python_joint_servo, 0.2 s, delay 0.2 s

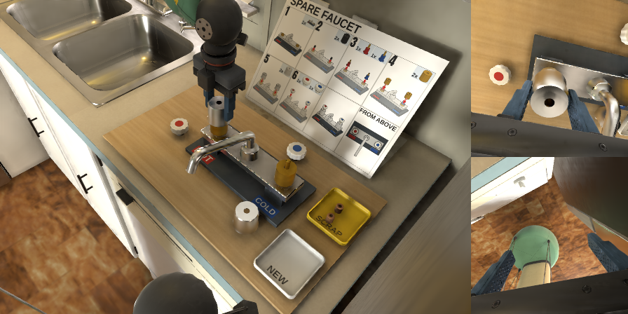R joints -8 27 -11 132 28 -115 29, 467 -276 981, 0 0 -100, 0 -100 0, 110. L joints 90 35 -115 102 -96 65 -99, 748 118 1055, 0 0 -100, 22 -98 0, 51. Torso joints 946. Base. Camera 451 -398 1575, 37 54 -75, 85 -53 3
right.servo_j([-0.132, 0.479, -0.198, 2.301, 0.481, -2.004, 0.503])
right.gripper.move(0.110)
left.servo_j([1.569, 0.610, -2.006, 1.772, -1.673, 1.137, -1.732])
left.gripper.move(0.051)
torso.move(0.946)
base.move(0.000, 0.000, 0.000)

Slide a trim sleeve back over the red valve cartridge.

left.servo_j([1.554, 0.605, -2.010, 1.764, -1.686, 1.127, -1.730])
left.gripper.move(0.040)
